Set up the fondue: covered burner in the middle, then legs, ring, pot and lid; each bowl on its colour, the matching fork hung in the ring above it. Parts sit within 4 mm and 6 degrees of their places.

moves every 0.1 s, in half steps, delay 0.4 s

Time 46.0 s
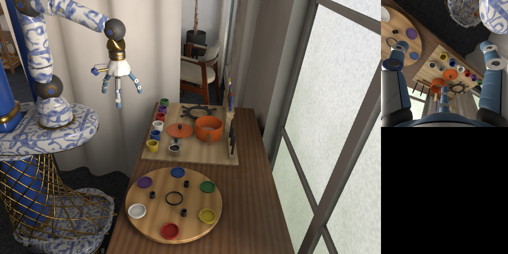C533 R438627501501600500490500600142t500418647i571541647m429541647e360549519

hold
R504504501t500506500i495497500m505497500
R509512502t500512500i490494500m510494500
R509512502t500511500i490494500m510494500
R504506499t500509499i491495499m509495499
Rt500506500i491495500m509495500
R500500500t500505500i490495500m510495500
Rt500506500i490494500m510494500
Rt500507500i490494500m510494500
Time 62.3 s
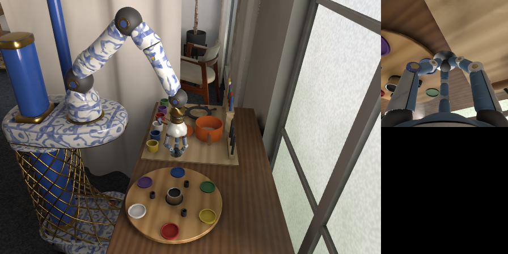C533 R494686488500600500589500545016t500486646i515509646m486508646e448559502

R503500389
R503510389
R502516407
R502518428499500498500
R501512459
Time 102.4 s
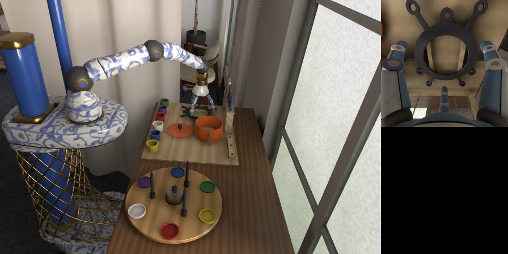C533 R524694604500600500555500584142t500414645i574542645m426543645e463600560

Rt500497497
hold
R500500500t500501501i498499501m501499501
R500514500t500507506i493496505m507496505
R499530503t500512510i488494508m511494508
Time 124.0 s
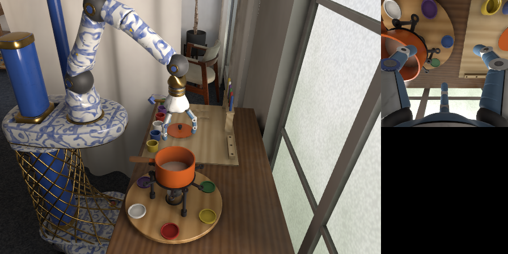C533 R494648478500600499555500583113t500434647i557533647m446531647e426545500

R504550597t500509500i490494500m510494500
R504552597t500509500i490494500m510494500
R504552597500498500500t500509500i490494500m511494500
R505552599t500508500i489494500m511494500
R505552599t500510500i489494500m511494500
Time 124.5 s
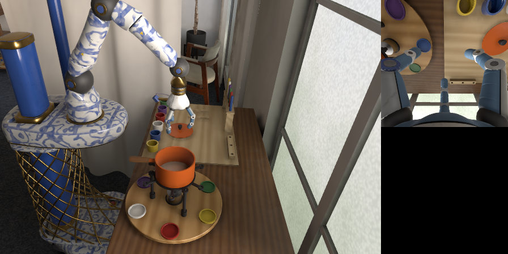C533 R495661505500600500556500583085t500444647i542524647m460523647e432547507

R506552597t500512500i489494500m505497500
R506554597t500512500i495497500m505497500
R506554597t500512500i496498500
R506554597t500503499i498499499m502499499
R505550593t500512496i483490493m516491493
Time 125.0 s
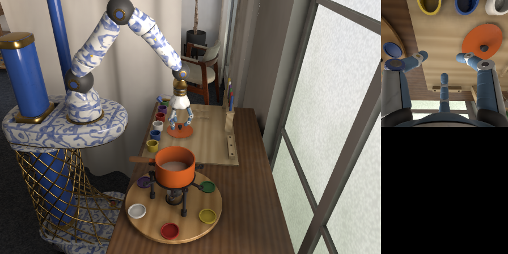C533 R496675531499600499555501584052t500459647i527516647m475515647e443553517

R504540576t500503500i499499500m501500500
R503530555t500503501m498501501
R500516528t500499501i503502502m497502502
Rt500501501i504502501m496502501
R500500500
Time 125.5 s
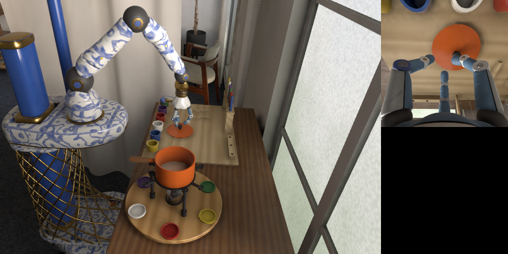C533 R497689555499600499555501584026t500474645i516509644m485509644e453563532

hold
R500502500
R500514500
R501526502t500504499i498499500m502499500
R501530502t500506499i496498500m504498500
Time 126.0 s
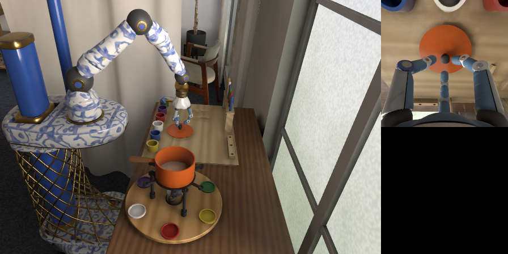C533 R498691559500600500555500584036t500473647i523513646m478513646e454564534

R499528503t500505500
R498516501t500504500i496498500m504498500
Rt500504500i496498500m504498500
Rt500505500i496498500m504498500
Rt500504500i496498500m504498500
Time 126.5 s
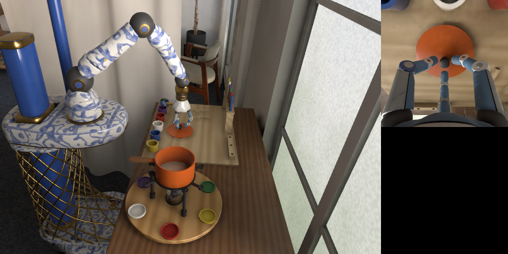C533 R498697559500600500555500584029t500478646i520512646m480511646e456568535

Rt500499500i496498500m504497500
Rt500499500i500499500m504497500
Rt500506498i494496497m505497497
R500500500t500515494i484491491m515491491
Rt500517492i480489488m518490488
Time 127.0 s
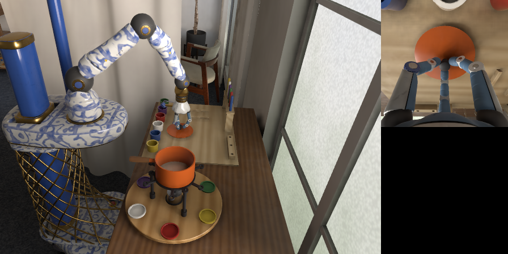C533 R498697559500600500555500584020t500481647i516509647m485508647e457568536

hold
Rt500514493
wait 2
R504476490
R510452477
R515436451t500515492i480489488m519489488
R519432428500502500500t500516492i479489487
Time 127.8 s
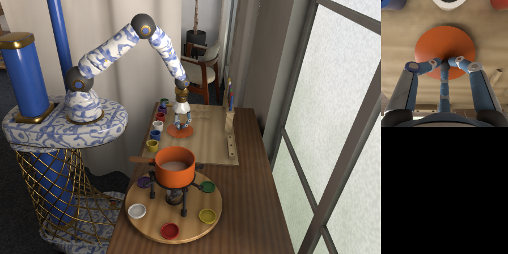C533 R498697559500600500555500584016t500484646i515508646m487508646e457569536

R513432413500506500500t500518490i477487484m522487485
R505432410500506500500t500520489i474486482m524486483
R494434410500508500500
R488436410500508500500i475486483
R485436409498508501500
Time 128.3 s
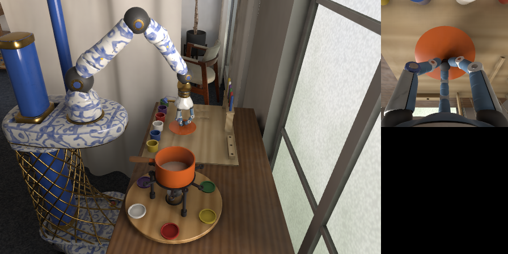C533 R501682545500600500556500583016t500485646i514508646m487508646e450559525

R487436408498508501500
R490438409500508500500
R493438408500508500500
R494438405498506501500
R495438407499506503500
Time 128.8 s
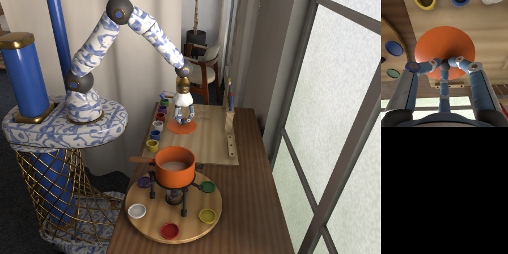C533 R499666521501600500562500578015t500485646i514509646m487508646e438549513

R494438405501508502500
R494440405500508500500
R494446403498508501500
R497452400498508501500m525487483
R498462397500508500500
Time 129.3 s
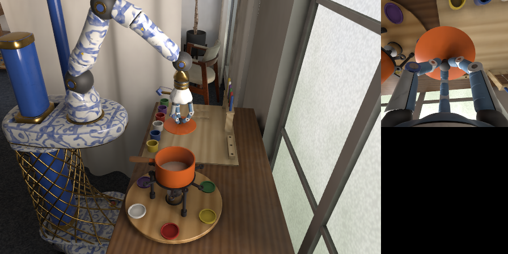C533 R497650496500600500567499574015t500485646i514509646m487508646e428545506

R496472394500508500500
R495484390498508501500
R495496390498506501500
R495510390
R496518398499502498500
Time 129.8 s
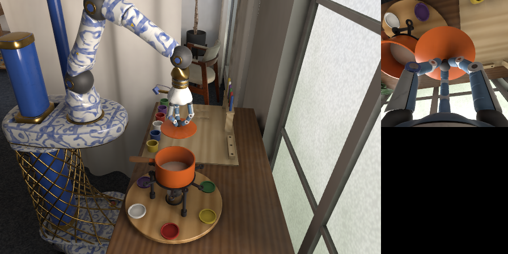C533 R496638470500600501572499569015t500485646i514509646m487508646e427545499

R497520417
R497516439
R498508468
Ri474487483
hold
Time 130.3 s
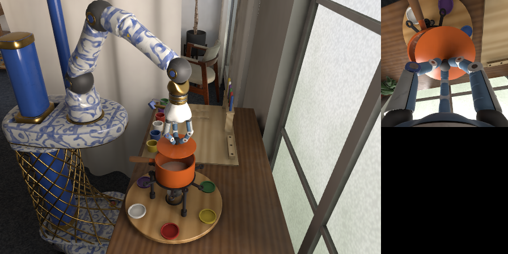C533 R495641443500600501574499567015t500485646i514509646m487508646e432552487

R501498502
hold
hold
R498500501
R497504499
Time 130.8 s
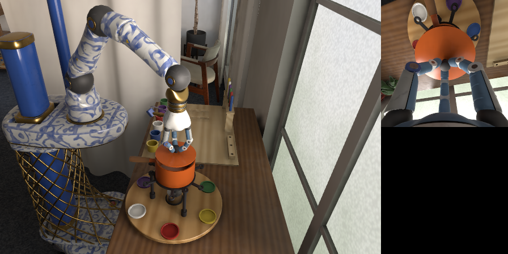C533 R495642439500600500574500567015t500485646i514509646m487508646e433554484

R497506497
R499508498
R500508500
R500508500
R500506500m525488484
R500506500
R498506501
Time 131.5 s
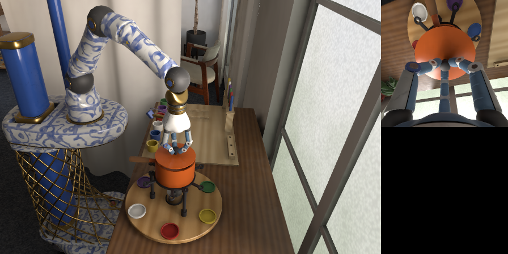C533 R495644438500600500574500567015t500485646i514509646m487508646e433554484

hold
hold
hold
R500500500t500511495i485492492m515493492
Rt500501500i498499500m502499500
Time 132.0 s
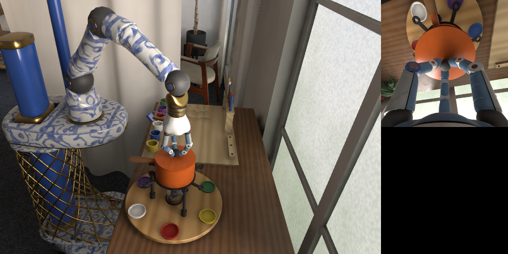C533 R495647438500600500574500567015t500485646i514509646m487509646e433555484

Rt500499500i501500500m499500500
Rt500499500i501501500m499501500
Rt500498499i501501499m499501499
Rt500498499i502501499m498501499
Rt500498499
hold
R501488502t500494501i504502501m495502501
R500466506t500489501i509505501m490505501
R498452522t500484501i514507501m486508501
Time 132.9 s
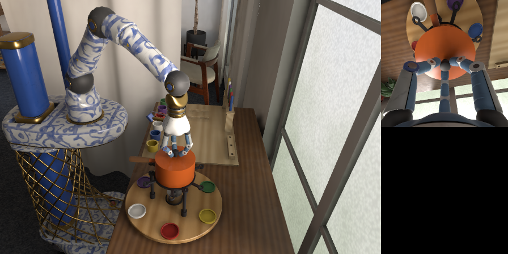C533 R495647438500600500574500567023t500481646i517511646m484510646e433555484

R494456550498502501500t500482500i516509500m484509500
R489472580499504503500t500485500i514507500m486508500
R488490600499506503500t500490500
R486506611499508503500
R488516615497512503500
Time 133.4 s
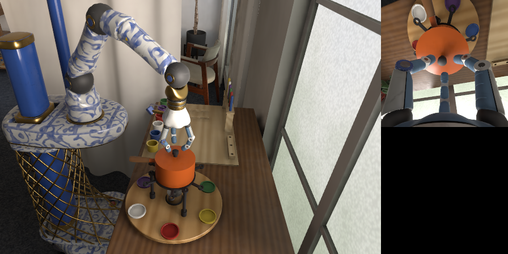C533 R494639443500600499575500566053t500465647i530517647m471517647e430551488

R488522615497514503500
R488526610494516502500i500501500
R488530610494516502500
R489530612497516503500
R488530610497516503500
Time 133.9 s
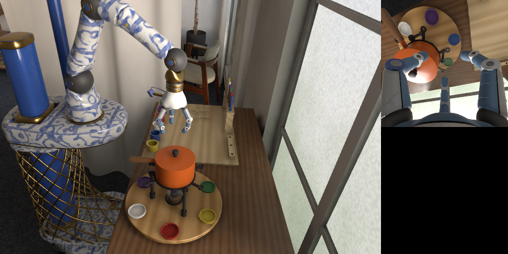C533 R491641472498600497580503559072t500456647i538522647m462522647e424543502

R488532610496516501500
R488532610494516502500
R490530610496516501500
R489530608496516501500
R488530610496516501500
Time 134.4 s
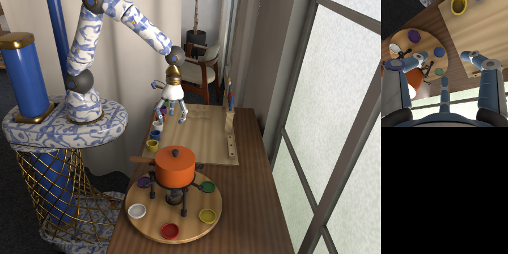C533 R487649501496600492588508547073t500456647i538522647m462522647e422542512

R489530612494516502500
R489530612494516502500
R487532608496516500500
R488532610496516500500
R490532610496516500500
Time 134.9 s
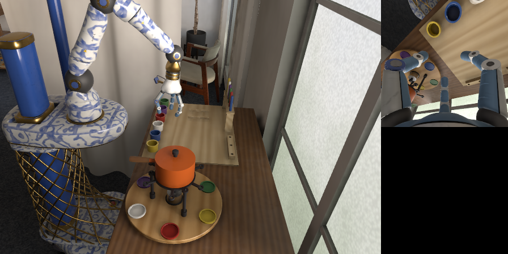C533 R484657530492599487594511533073t500456647i538522647m462522647e428544521

R490532610496516500500
R488532610496516500500
R488532610494516500500
R488532610494516500500
R490532610495516498500
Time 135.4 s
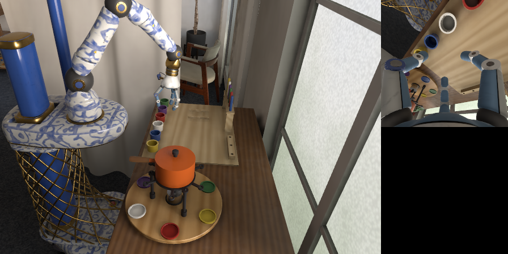C533 R481666559490598483597513518073t500456647i538522647m462522647e437550535

R490532610495516498500
R488530610496516500500
R488530610496514500500
R489532608497510499500
R489536608499506498500
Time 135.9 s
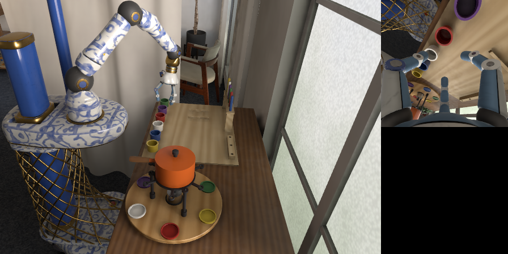C533 R477674588487597479599514502073t500456647i538522647m462522647e443563555

R488540606499504498500
R490538592
R492534572
R495526547
R497512520
